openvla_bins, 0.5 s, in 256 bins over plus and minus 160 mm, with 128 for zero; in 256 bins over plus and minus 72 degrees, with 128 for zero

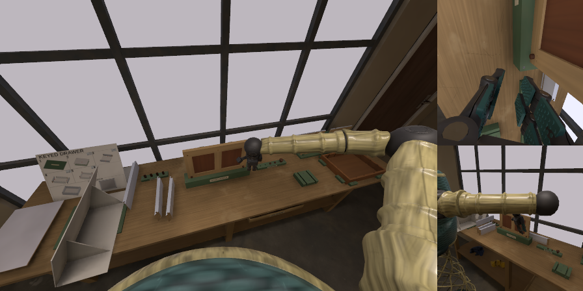R 197 121 874, 15 50 85, 7 -87 50, 29. Base. Head -5 41. Camera 1671, 0 -76 -66

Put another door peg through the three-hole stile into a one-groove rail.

209 108 189 120 118 80 88 128 128 128 128 128
